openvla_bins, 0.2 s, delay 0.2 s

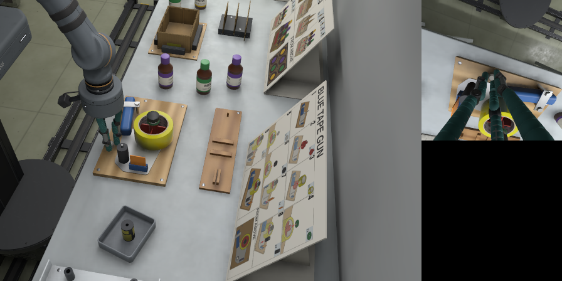R -268 4 1147, -5 67 74, -79 -49 38, 17. Camera 899, 6 -67 -74

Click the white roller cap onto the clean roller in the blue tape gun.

131 110 107 128 128 128 0
